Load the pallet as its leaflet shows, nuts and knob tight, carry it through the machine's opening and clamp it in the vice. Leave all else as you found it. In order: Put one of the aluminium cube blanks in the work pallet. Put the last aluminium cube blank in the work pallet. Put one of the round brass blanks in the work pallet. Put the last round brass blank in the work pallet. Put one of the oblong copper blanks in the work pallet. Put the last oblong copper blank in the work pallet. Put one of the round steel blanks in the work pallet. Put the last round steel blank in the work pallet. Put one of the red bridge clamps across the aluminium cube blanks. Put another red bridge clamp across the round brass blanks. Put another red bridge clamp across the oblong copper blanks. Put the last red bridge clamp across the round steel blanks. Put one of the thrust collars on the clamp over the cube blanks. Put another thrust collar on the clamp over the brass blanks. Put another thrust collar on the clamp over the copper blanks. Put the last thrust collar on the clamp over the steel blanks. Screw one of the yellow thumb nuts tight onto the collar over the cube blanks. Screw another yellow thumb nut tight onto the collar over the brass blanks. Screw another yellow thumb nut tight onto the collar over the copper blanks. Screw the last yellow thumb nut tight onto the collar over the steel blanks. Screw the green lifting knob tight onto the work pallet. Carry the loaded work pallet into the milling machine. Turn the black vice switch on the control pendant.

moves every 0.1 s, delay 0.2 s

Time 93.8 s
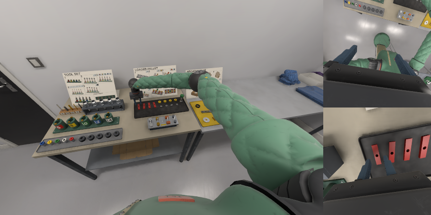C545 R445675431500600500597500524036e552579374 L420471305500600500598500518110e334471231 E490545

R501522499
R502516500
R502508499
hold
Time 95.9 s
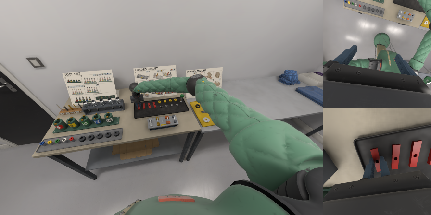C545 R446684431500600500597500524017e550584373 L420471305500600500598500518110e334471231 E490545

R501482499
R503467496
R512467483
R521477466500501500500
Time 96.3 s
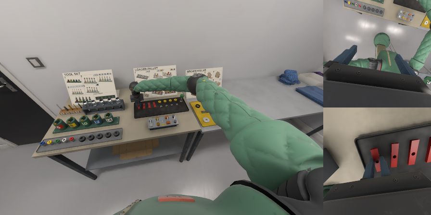C545 R446680431500600500597500524017e551583373 L420471305500600500598500518110e334471231 E490545

R526482459500502500500
R526483458e533489500
R527484457499501500500e532490499
R526484458499501500500e528490499
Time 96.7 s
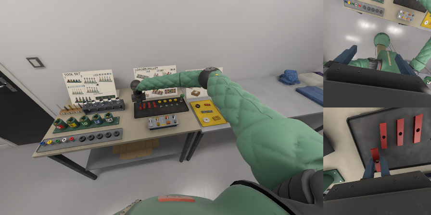C545 R455669415500600501597500523017e569573375 L420471305500600500598500518110e334471231 E490545

R525485458
R526484457499502500500
R526483458
R527484457
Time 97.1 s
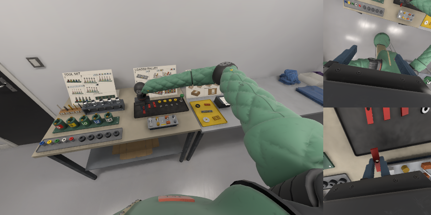C545 R464663400500600501598500521017e581568375 L420471305501600500598499518110e334471231 E490545

R526484458499501499500
R524487461
R516502475
R506517491
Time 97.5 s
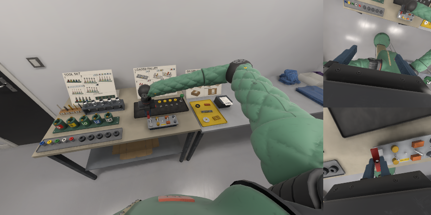C545 R476656380500600500598500519017e597563372 L420471305500600500598500518110e334471232 E490545

R501515498
hold
R501499499
hold
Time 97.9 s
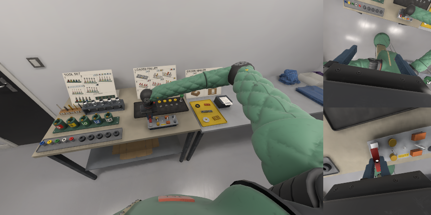C545 R478661378501600500598499519017e597566371 L420471305501600500598499518110e334471232 E490545

hold
hold
R501499500
R500501501
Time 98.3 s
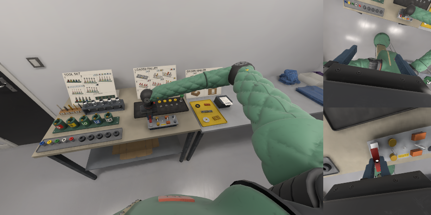C545 R478661378501600500598499519017e597566371 L420471305500600500598500518110e334471232 E490545

R500502500e496502501
R501503499e496501501
R502503499
R502504499
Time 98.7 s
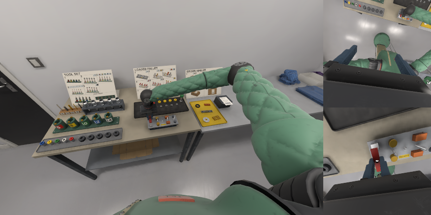C545 R478663378501600500598500519017e597567371 L420471305500600500598500518110e334471232 E490545

R502504499
R501505499
R501505499
R501504499
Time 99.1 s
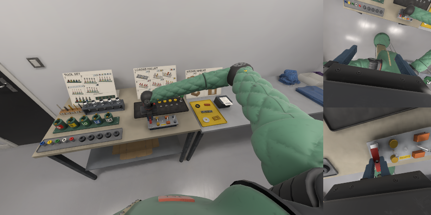C545 R478665378501600500598500519017e596568371 L420471305500600500598500518110e333471232 E490545

R501504499
R501504499
R501504499
R501504499
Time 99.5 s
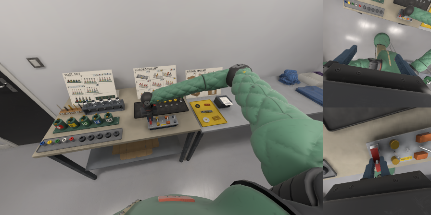C545 R478668378501600500598499519017e596569371 L420471305500600500598500518110e333471232 E490545

R501504499
R501503499
R501501499
hold
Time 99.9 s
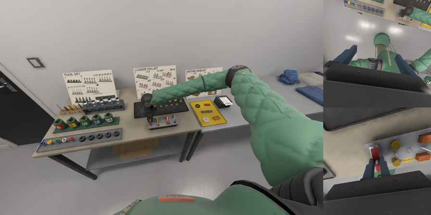C545 R478670378501600500598499519017e596571371 L420471305500600500598500518110e333471232 E490545

hold
R501499499500500501511
hold
hold
hold
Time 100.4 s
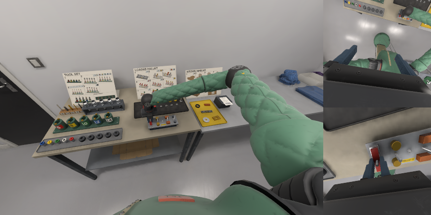C545 R478670378500600500598500519017e596571371 L420471305500600500598500518110e333471232 E490545

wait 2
R501492500
R501477500
R498474507
R492488524500501500500
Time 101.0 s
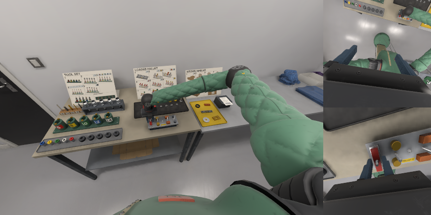C545 R478668378500600500598500519028e597569371 L420471305500600500598500518110e333471232 E490545

R487504537500502500503
R486509542500502500500
R485509542500501500505e471507506
R486508542501501500500
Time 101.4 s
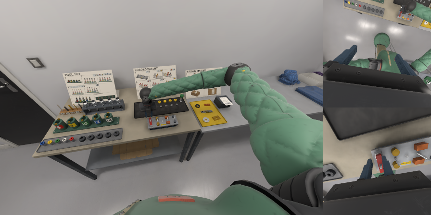C545 R474664388500600500598500518028e593568373 L420471305500600500598500518110e333471232 E490545

R486507541501502500500
R486507541
R486507541501501500503
R486507542501502501500
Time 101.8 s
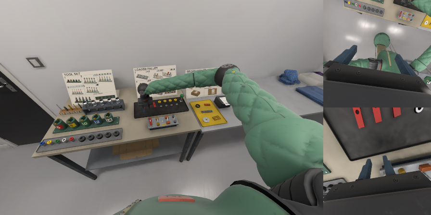C545 R467669406500600499599500516033e583571374 L420471305500600500598500518110e334471231 E490545

R485508542
R486508542501501500500
R489506533501501500500
R494502517
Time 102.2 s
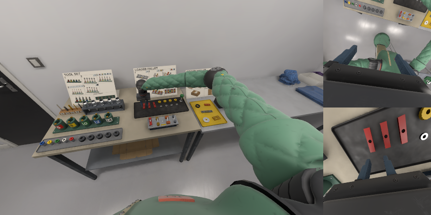C545 R461673425500600499599500513036e570575375 L420471305500600500598500518110e334471231 E490545

hold
hold
hold
hold
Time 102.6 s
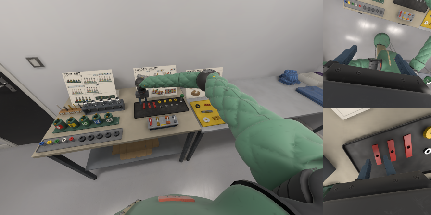C545 R458675433500600499599500513036e563577374 L420471305500600500598499518110e335471231 E490545

hold
R500500500
hold
hold
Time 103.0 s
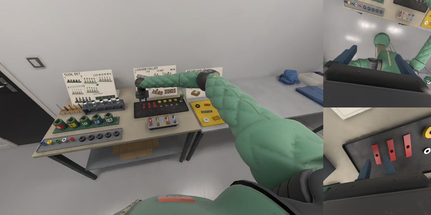C545 R457675433500600500599500513036e563578375 L420471305500600500598500518110e334471231 E490545

hold
R501508499
R501519499
R501522499
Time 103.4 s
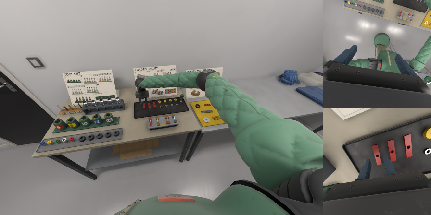C545 R457675434500600500599500513036e563578375 L420471305500600500598500518110e334471231 E490545

R501517499
R501509499
hold
hold
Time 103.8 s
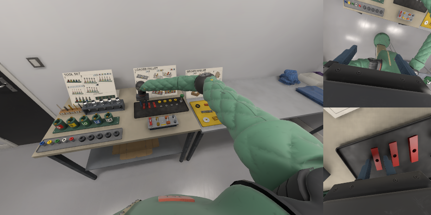C545 R457683434500600500599500512036e561583374 L420471305500600500598500518110e334471231 E490545

R502498499500501500464
hold
hold
hold
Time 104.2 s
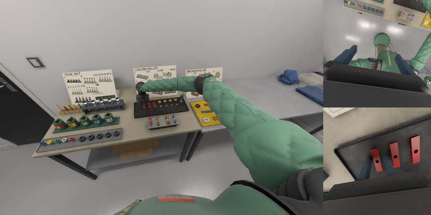C545 R457684434500600500599500512036e561583374 L420471305500600500598500518110e334471231 E490545

R501499499
hold
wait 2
R501482499
R503467496
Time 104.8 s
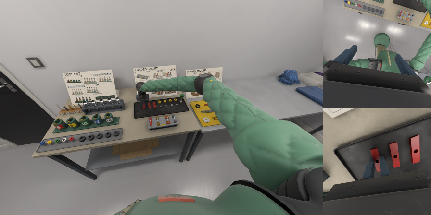C545 R457684434500600500599500512017e560583374 L420471305500600500598500518110e334471231 E490545

R512468482500499500500
R522478465500498500500e530486501
R528482459e536486499
R528483458499499500500
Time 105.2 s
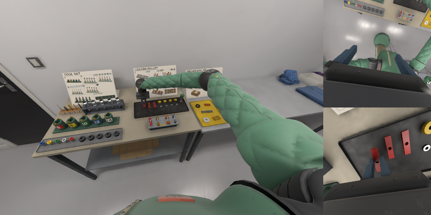C545 R461674428500600500599500513017e566577374 L420471305501600500598499518110e334471231 E490545

R527484458499498500500
R526484459
R527484458499499500500
R527484458499499500500
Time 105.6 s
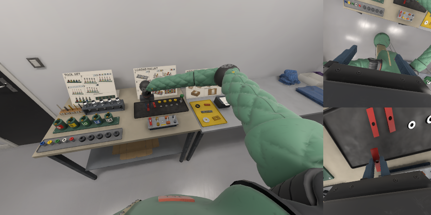C545 R472667411500600501599500515017e584570374 L420471305500600500598500518110e333471231 E490545

R527484458499498500500
R527484458e528491492
R528484457499499499500e526490492
R526487461500498499500e523493492
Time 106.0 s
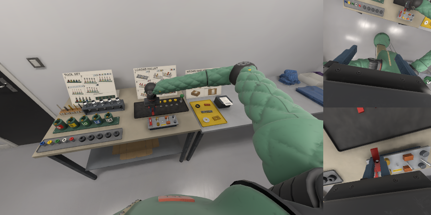C545 R483661393499600500598501517017e600566370 L420472305501600500598499518110e333471231 E490545

R516502476
R506516491499500500500
R501515498
hold
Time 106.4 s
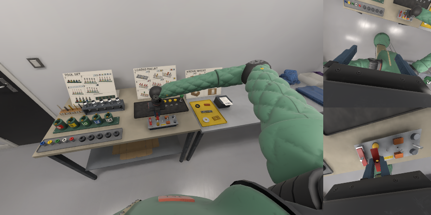C545 R491660381500600500598500519017e609564368 L420471305500600500598500518110e333472232 E490545

R501499500
hold
hold
hold
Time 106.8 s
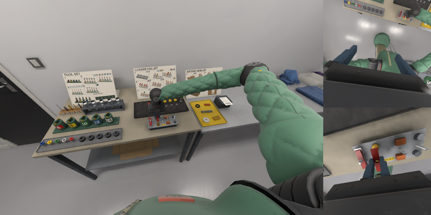C545 R491662381500600500598500519017e610565367 L420472305501600500598499518110e333471231 E490545

R501498499
R501498499
hold
hold
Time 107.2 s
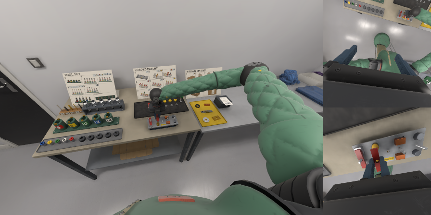C545 R491662381500600500598500519017e610565367 L420471305500600500598500518110e333471232 E490545

hold
hold
R501499498
R501501498
R501502499
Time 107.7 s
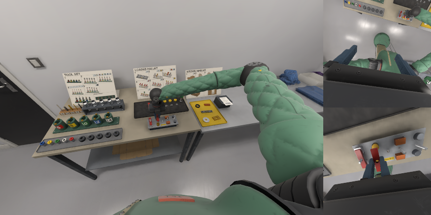C545 R491662381500600500598500519017e610565367 L420471305500600500598500518110e333471232 E490545

R501503500
R501504499
R502504499
R502504499
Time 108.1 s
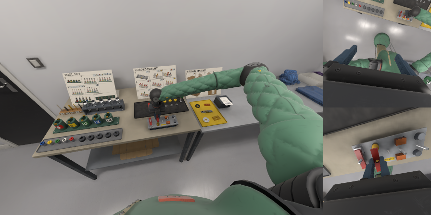C545 R491663381500600500598500519017e609566367 L420471305500600500598500518110e333471232 E490545

R501504499
R501505499
R501505499
R501504499
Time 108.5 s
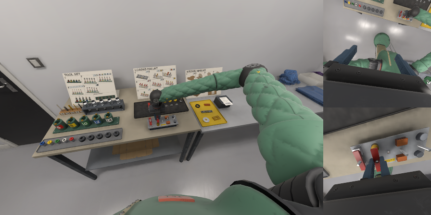C545 R491665381500600500598500519017e609567367 L420471305500600500598500518110e333471232 E490545

R501504499
R501504499
R501504499
R501504499
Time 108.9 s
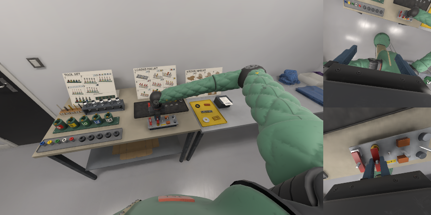C545 R491668381500600500598500519017e609569367 L420471305500600500598500518110e333471232 E490545

R501503499
hold
hold
R501499499500500500511
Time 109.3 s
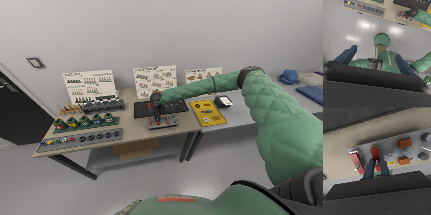C545 R491670381500600500598500519017e609570367 L420471305500600500598500518110e333471232 E490545

hold
hold
hold
R501497499
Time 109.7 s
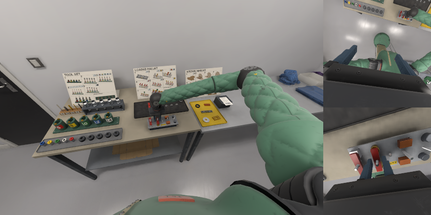C545 R491670381500600500598500519028e608570367 L420471305500600500598500518110e333471232 E490545

R501485499
R501472501
R497475512e496488503
R492488524500500500503e486495506
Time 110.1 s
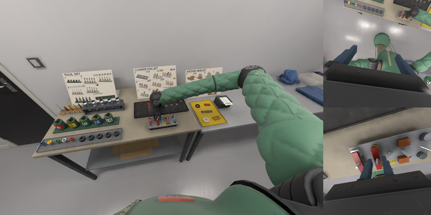C545 R491666380500600500598500519028e609569367 L420471305500600500598500518110e333471231 E490545

R486501535e476502509
R484508542500500500505
R483510545
R484510544
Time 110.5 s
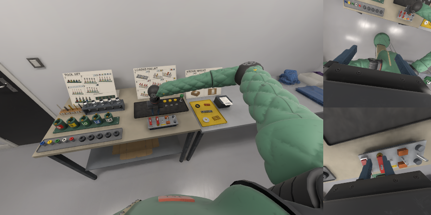C545 R485663395500600499598500519033e602566370 L419471305500600500598500518110e333471232 E490545

R484510543
R484510542501500501503
R484511543
R484511544
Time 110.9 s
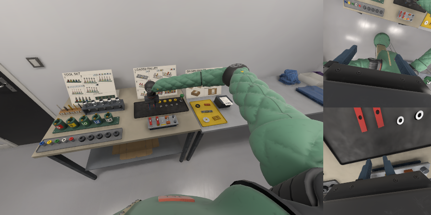C545 R478668414500600499598500519036e590570372 L420471305500600500598500518110e334471231 E490545

R483511544e457512505
R484510542e456512504
R490506528e467513502
hold
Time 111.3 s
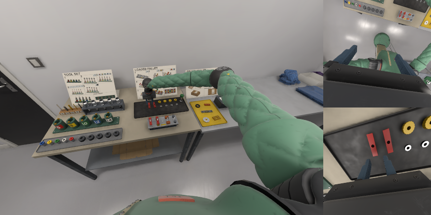C545 R471673431500600499598500519036e579574374 L420471305500600500598500518110e334471231 E490545

R502498500
hold
R501499498
R500509499
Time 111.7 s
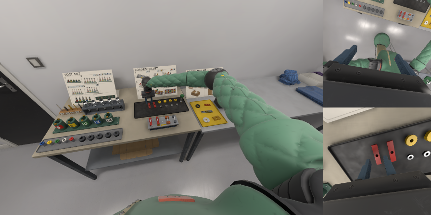C545 R470675436500600500598500519036e573576374 L420471304500600500598500518110e334471231 E490545

R500519499
R501522499
R501516500
R501509499
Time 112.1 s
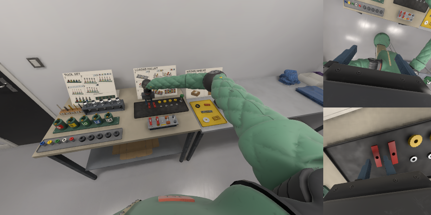C545 R470680436500600500598500519036e572579374 L420471305500600500598500518110e334471231 E490545

hold
R502498499
R502498499500500500464
hold
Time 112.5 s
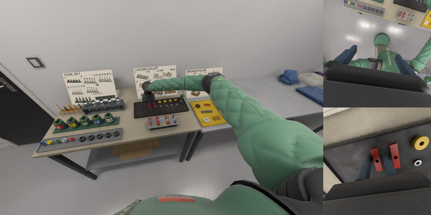C545 R470684436500600500598500519036e571581374 L420471304500600500598500518110e334471231 E490545

R500499499
hold
hold
hold
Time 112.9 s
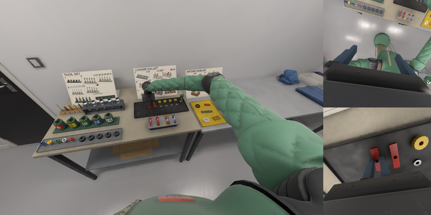C545 R470684436500600500598500519017e571581374 L420471305500600500598500518110e334471231 E490545

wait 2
R501482499
R503468496
R515468483
R527479467
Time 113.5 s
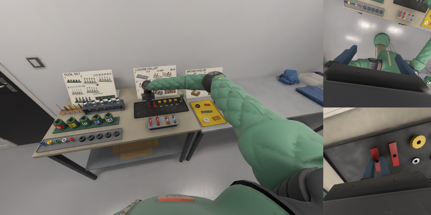C545 R470679435500600500598500519017e571580374 L420471305500600500598500518110e334471231 E490545

R534482460500500500500
R535483458
R534483458e538489492
R533484458e536489491
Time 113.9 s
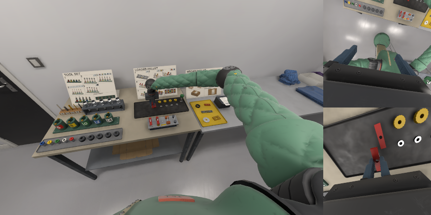C545 R480670422500600501598500519017e587572373 L420471304500600500598500518110e334471231 E490545

R532484459e535488490
R532484459
R533484459
R534484459
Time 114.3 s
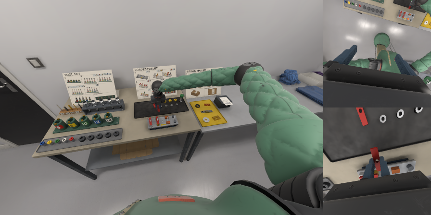C545 R494664405500600501598500519017e605566369 L420471305501600500598499518110e333471231 E490545

R534484459
R532487461
R520502475
R507516491
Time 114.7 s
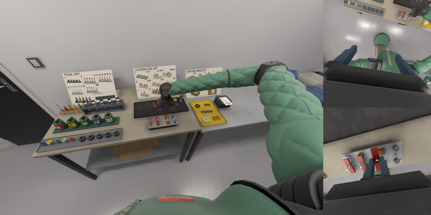C545 R509657386500600501598500519017e626561359 L420471305500600500598500518110e333471232 E490545

R501515499
hold
hold
hold
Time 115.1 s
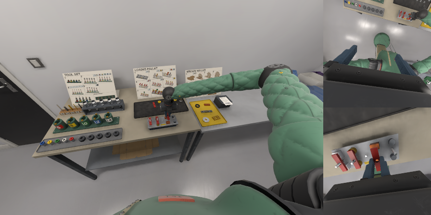C545 R511662384500600500598500519017e627564359 L419471305500600500598500518110e333471232 E490545

R501498498
hold
hold
R501501500
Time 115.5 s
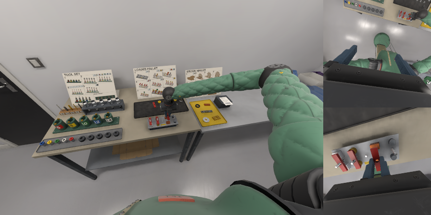C545 R511662384500600500598500519017e627564359 L420471305500600500598500518110e333471232 E490545

R501502500
R500503499
R500503499e495500503
R501504499
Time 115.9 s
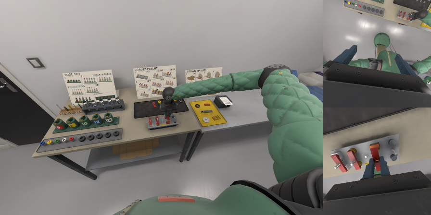C545 R511663384500600500598500519017e627564359 L419471305500600500598500518110e333471232 E490545

R501504499
R501505498
R501504499
R501505499
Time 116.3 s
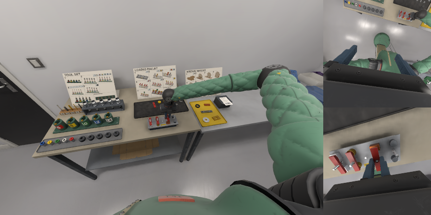C545 R511665384500600500598500519017e626565359 L419472305500600500598500518110e333472232 E490545

R501505499
R501504499
R501504499
R501505499
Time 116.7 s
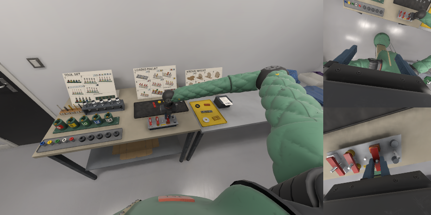C545 R511668384500600500598500519017e626566359 L419472305500600500598500518110e333472232 E490545

R500505499
R500503499
hold
hold
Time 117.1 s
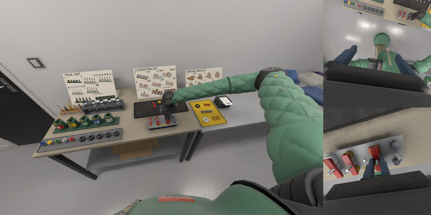C545 R511670384500600500598500519017e625567359 L420472305500600500598500518110e333472232 E490545

R501500499500500500511
hold
hold
hold
R501491499
